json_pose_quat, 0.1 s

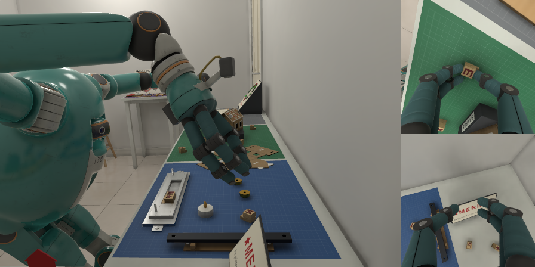R 497 -564 227, 49 -37 -79, -45 -88 13, 33, tips 0 -26 145, 12 25 147, -12 25 147. L 534 495 27, -3 -2 -100, 97 26 -3, 17, tips 0 18 145, 12 -17 146, -12 -16 146. Base. Camera 424 -937 379, 6 96 -26, 99 -8 -6
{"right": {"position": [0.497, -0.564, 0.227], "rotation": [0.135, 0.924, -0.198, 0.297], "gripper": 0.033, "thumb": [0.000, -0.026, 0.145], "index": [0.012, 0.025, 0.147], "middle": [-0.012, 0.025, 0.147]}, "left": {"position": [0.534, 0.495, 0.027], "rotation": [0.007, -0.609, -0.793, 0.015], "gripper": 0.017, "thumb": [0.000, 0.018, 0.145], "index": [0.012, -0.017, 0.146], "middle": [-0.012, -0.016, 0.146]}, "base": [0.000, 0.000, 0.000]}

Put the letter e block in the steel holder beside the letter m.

{"right": {"rotation": [0.135, 0.925, -0.198, 0.296], "gripper": 0.034, "index": [0.012, 0.025, 0.146], "middle": [-0.012, 0.025, 0.146]}, "left": {"gripper": 0.000, "thumb": [0.000, 0.010, 0.142], "index": [0.012, -0.010, 0.144], "middle": [-0.012, -0.010, 0.144]}}
